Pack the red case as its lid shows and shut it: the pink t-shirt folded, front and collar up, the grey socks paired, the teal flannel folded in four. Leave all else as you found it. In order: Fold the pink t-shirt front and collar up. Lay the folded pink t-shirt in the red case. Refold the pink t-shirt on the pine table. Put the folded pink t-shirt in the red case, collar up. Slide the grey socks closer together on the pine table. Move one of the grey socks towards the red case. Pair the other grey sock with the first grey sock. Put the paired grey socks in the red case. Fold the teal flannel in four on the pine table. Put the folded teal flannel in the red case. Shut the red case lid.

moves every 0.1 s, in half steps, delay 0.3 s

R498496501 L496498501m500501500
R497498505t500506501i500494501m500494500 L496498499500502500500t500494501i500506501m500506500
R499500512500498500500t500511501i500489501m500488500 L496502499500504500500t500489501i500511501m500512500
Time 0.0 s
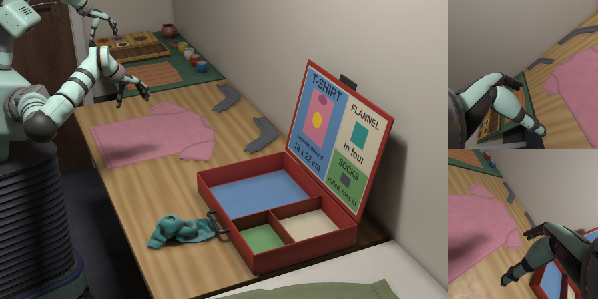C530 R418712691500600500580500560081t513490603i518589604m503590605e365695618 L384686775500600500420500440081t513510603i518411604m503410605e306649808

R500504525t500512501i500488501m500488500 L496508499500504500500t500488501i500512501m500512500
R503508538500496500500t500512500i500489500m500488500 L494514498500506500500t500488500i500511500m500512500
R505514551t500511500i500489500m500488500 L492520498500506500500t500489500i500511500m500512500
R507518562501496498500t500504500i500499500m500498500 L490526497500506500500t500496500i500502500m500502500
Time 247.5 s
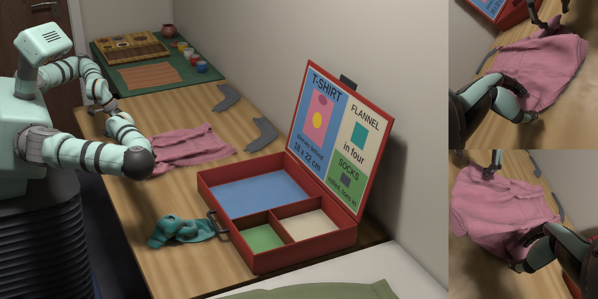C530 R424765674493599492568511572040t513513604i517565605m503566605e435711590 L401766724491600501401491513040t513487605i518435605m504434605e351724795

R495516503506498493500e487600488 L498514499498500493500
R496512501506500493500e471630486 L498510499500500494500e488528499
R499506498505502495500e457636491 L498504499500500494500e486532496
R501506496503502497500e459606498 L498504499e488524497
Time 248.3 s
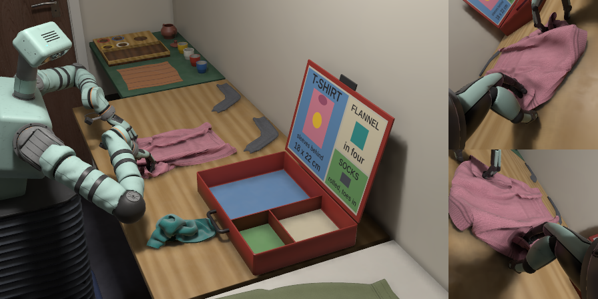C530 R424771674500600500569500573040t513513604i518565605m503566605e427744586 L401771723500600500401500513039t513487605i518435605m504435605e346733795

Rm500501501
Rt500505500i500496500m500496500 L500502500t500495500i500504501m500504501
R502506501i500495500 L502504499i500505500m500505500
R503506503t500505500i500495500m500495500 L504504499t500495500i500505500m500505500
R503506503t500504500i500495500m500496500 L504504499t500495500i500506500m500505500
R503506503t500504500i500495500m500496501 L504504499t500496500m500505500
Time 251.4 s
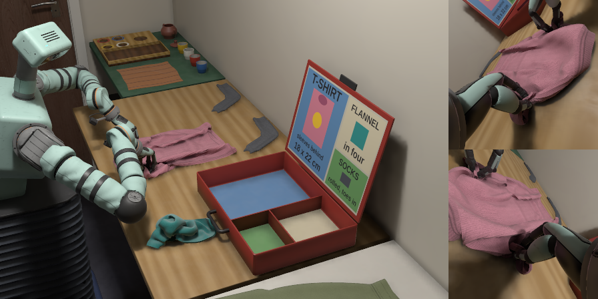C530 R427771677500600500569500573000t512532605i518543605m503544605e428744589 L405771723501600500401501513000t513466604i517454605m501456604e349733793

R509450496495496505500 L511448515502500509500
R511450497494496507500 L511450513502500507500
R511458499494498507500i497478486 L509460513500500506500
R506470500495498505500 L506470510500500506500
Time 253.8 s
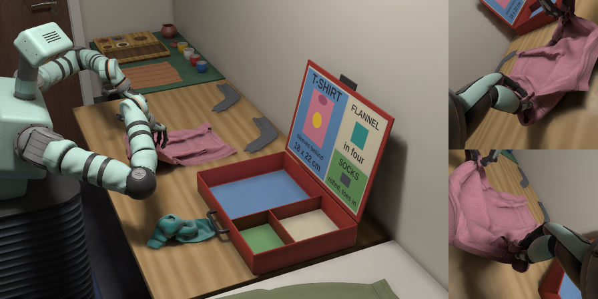C530 R441745679500600497567502574000t511533605i518541605m503544605e436724593 L418745734498600502400498508000t513466604i517454605m501457604e352713795

R545432516506502491500 L541430525501494488500
R542434513506502491500 L540432523503494488500
R540436512504504491500 L540436521504494491500
R542436513504506491500 L541436519503494490500
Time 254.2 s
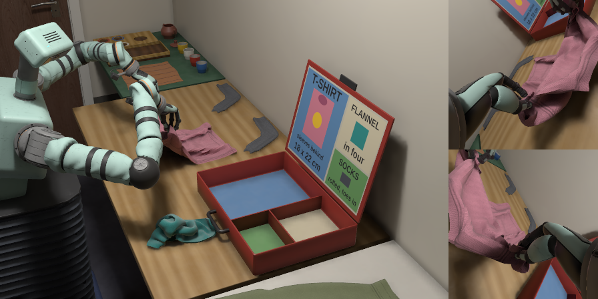C530 R452730682506600502568494573000t511533605i518541604m503544605e438718598 L428730741506600503400506504000t513466604i517454605m501457604e354707794

R544434515505506489500 L541434519503494490500
R541432517505506489500e506482539 L541432519503494490500
R542432515506506491500 L539432518503496488500t506463476
R540434514504506491500 L537432518505494489500
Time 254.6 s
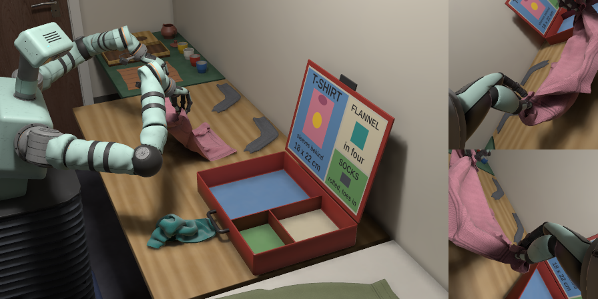C530 R463716686512599505570488570000t511533605i518541604m503544605e440711603 L438716746513599505401513499000t513466604i517454605m501457604e359702791

R538434514504506491500 L535436517504494491500
R534436513505506489500 L533436515503494490500
R530438512505504489500 L529438514503494488500
R527436509504504491500 L526436511503496490500
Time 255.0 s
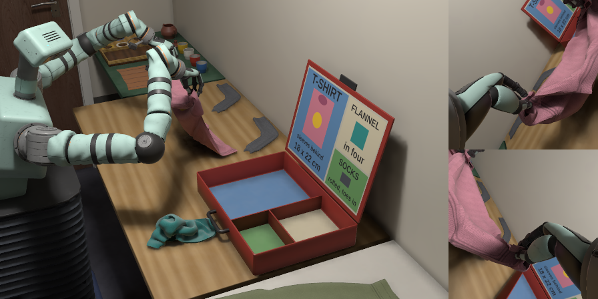C530 R472702689518598508572481566000t511533605i518541604m503544605e441705612 L447701750519598508402519496000t513466604i517454605m501457604e364696786

R525434508504504493500 L524434510502498492500
R525434508504502493500 L522434510502498492500
R522434510504502493500 L520434509503496490500
R519438507504504493500 L518438509504496491500m503510495
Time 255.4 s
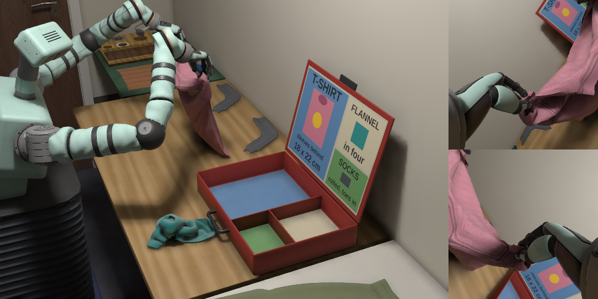C530 R480688692524596510573475563000t511533605i518541604m503544605e440698618 L455688753524596510403525493000t513466604i517454605m501457604e369690781

R517444506504504493500 L516444508504498493500
R511458505504502493500 L511458505502498494500i499524487
R505472503 L506472502502498494500
R502486501501500496500 L502484501m503510494
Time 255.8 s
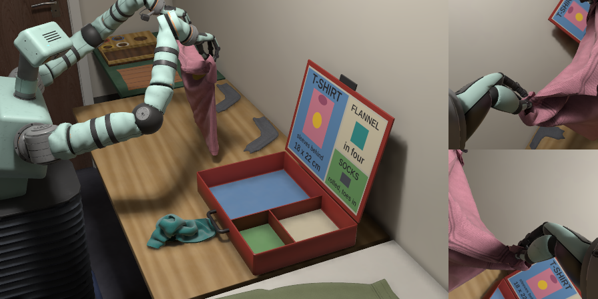C530 R485674694528595512573471561000t511533605i518540604m503544605e438690625 L460674756529595512405530491000t513466604i517454605m501457604e372684774

R499494498 L498494499t506462476
hold
Lm502511494
hold
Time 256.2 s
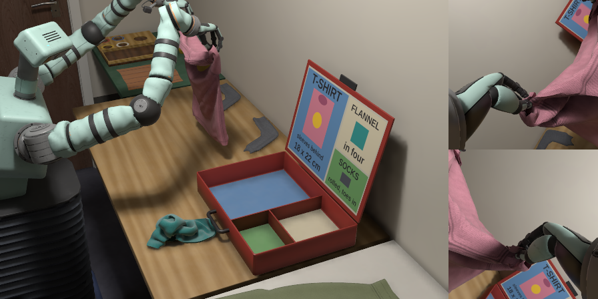C530 R487670695531594513573468560000t510533605i518540604m503544605e437688627 L462669757532594513406533491000t513466604i517454605m502457604e373682772

hold
R496496499 L496496499
hold
R494496498
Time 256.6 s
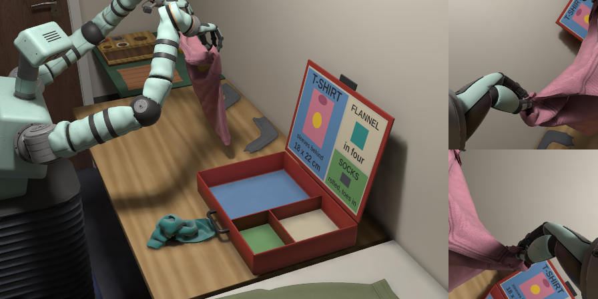C530 R487670695531594513573467560000t510533605i518540604m503544605e437688627 L462670757532594513406533491000t513466604i517454605m503457604e373682773

L496496499
hold
hold
hold
